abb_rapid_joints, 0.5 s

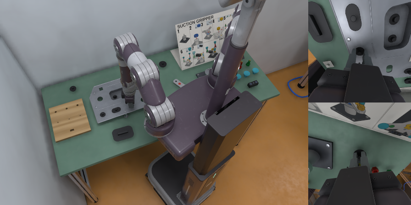R joints 60 59 27 77 0 16 -70, 267 -543 40, 0 0 -100, 17 -98 0, 11. L joints -9 48 28 105 10 -1 51, 369 139 78, 0 0 -100, 78 -62 0, 23. Torso joints 886. Base. Camera -344 530 1365, 42 -33 -85, -62 -79 0
T_ROB_R: MoveAbsJ [59.8,59.3,27.5,76.9,0.4,16.0,-70.1], vmax, fine, tool0;
T_ROB_R: g_MoveTo 11.3;
T_ROB_L: MoveAbsJ [-9.0,47.5,27.9,105.3,9.9,-0.8,50.8], vmax, fine, tool0;
T_ROB_L: g_MoveTo 23.1;
Set_torso [886.0];
Set_base [0.0,0.0,0.0];

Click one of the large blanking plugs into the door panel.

T_ROB_R: MoveAbsJ [51.7,42.9,29.7,90.5,0.2,16.8,-61.9], vmax, fine, tool0;
T_ROB_R: g_MoveTo 0.3;
T_ROB_L: MoveAbsJ [-7.2,43.2,27.6,110.2,10.0,-1.2,51.2], vmax, fine, tool0;
